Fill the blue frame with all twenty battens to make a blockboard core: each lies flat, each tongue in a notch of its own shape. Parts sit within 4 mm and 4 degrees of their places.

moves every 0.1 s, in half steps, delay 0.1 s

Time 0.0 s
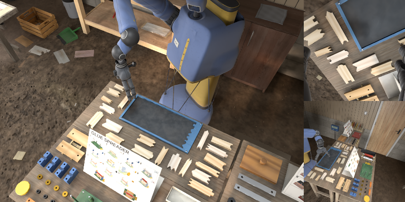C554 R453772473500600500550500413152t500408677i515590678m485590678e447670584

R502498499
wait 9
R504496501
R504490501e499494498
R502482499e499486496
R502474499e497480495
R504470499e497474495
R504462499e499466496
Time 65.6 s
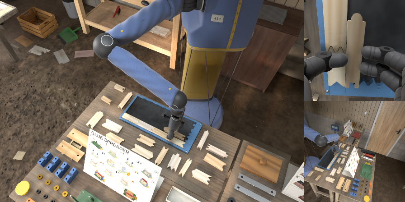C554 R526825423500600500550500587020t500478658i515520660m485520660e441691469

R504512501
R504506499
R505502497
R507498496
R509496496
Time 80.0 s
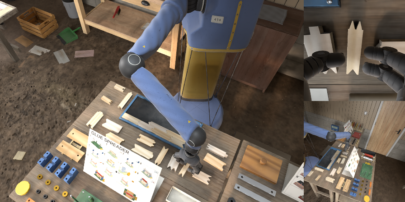C554 R540825372499600500582501443029t500474659i515524660m485525660e472698445

R502522501
R501516502
R501508502
R501502502
hold
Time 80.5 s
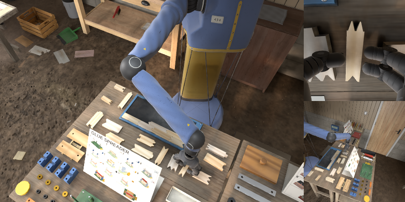C554 R540830372499600500582501443029t500474659i515524660m485525660e473701445

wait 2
Rt500506500i500495500m500495500
hold
Rt500505500i500495500m500495500
Rt500503500i500495500m500495500
Rt500499499i500499499m500499499
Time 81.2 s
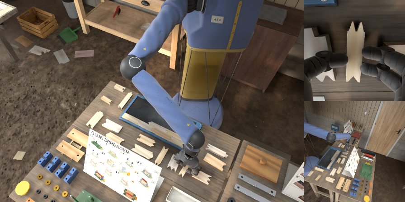C554 R540830372499600500582501443020t500478659i515521660m485521661e473701445

Rt500502498i500497498m500497498
Rt500505496i500496497m500496497
hold
Rt500507497i500495498m500495498
hold
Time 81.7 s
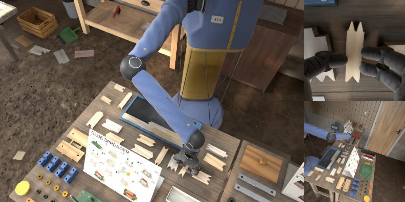C554 R540830372499600500582501443020t500478659i515520660m485520660e473701445

R502494501
R502490501t500506497
R503482503
R503474503
R498468506500498500500
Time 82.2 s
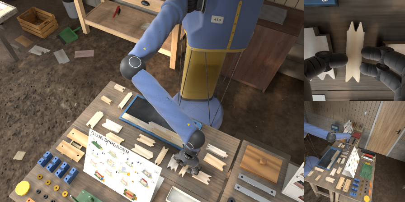C554 R540828372499600500582501443020t500478659i515520660m485520660e472700445

R493466511500494500500e491478504
R483468526500486500500
R464468548500472500500
R445474574502458501500
R427478592502446501500
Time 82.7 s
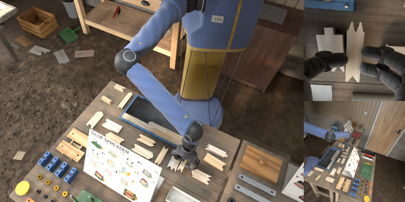C554 R536820377499600500588501453020t500478659i515520660m485520660e465694449

R423486601501442498500e408476572
R419494607502440499500e409478577
R417496608502438501500e413482584
R419498607502438501500
R420500605502438501500
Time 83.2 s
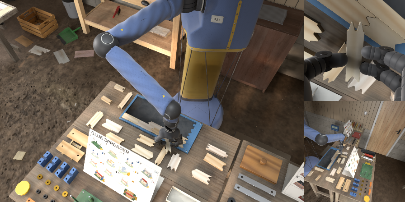C554 R511818408499600499599501514020t500478659i515520660m485520660e435686476

R418502604502438501500
R420504605502440501500e428496605
R422508603502442501500e436496605
R426510596502444501500
R435512586502450501500
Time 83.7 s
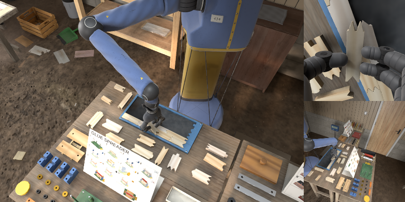C554 R490819434500600499578501562020t500478659i515520660m485520660e419685499

R448510571502458501500
R463506552500470500500
R477502533500482500500
R487500517502490501500
R496498507
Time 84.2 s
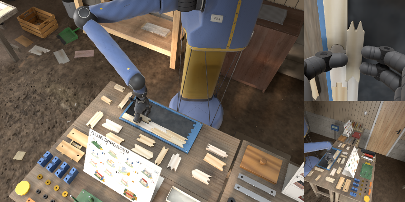C554 R477822451500600499552501586020t500478659i515520660m485520660e409688521

hold
hold
R501500502
R501504502
R501512502
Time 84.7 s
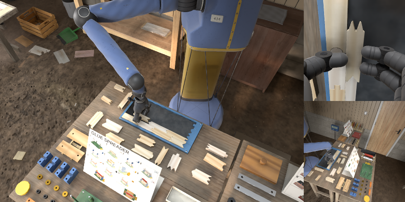C554 R476823452500600500550500586020t500478659i515520660m485520660e409688521

R504516501
R504516501
R504512499
R507506496
R510502494
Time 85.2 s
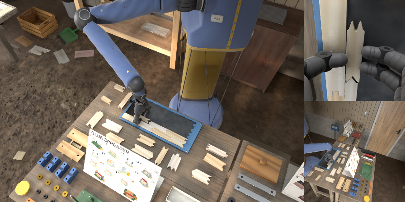C554 R476828452500600500550500586020t500478659i515520660m485520660e410689518

R509498496
R509496498
hold
hold
hold
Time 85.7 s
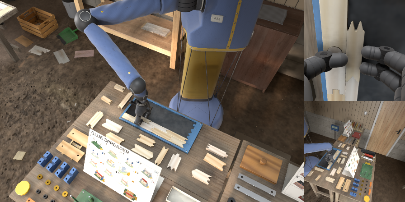C554 R478828450500600500550500586020t500478659i515520660m485520660e411690517

Rt500503498i500497499m500497499
Rt500501500i500499500m500499500
Rt500498500i500502500m500502500
Rt500497500i500503500m500503500
Rt500496500i500505500m500505500
hold
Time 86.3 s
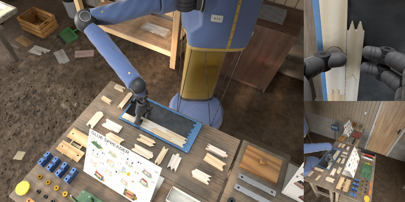C554 R478828450500600500550500586024t500476659i515522660m485522660e411690517

Ri500502500
hold
R502492501
R502484501e497492503
R499474504e495490511
R493464511e491492525
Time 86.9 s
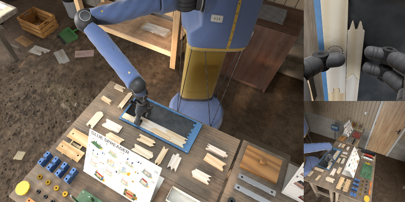C554 R478826450500600500550500586029t500474659i515525660m485525661e410688518

R474464520e484494550
R447470535499502502500e477496579
R421480553500504500500
R401490566500504500500
R390500576500504500500
